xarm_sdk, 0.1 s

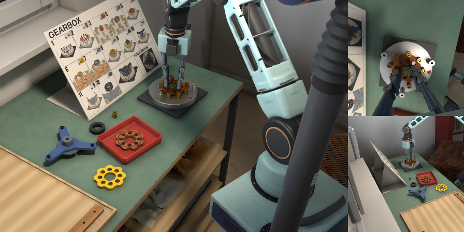R 581 -109 68, 0 0 -100, -77 -64 0, 30. Base. Camera -346 660 903, 59 -50 -63, -62 -78 4
arm.set_servo_cartesian([580.6, -109.0, 68.2, 179.9, 0.2, -50.0])
arm.set_gripper_position(183)
base.move(0.0, 0.0, 0.0)

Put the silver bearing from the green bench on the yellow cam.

arm.set_servo_cartesian([580.8, -108.8, 66.2, 180.2, 0.2, -50.0])
arm.set_gripper_position(1)
base.move(-0.1, 0.1, 0.0)
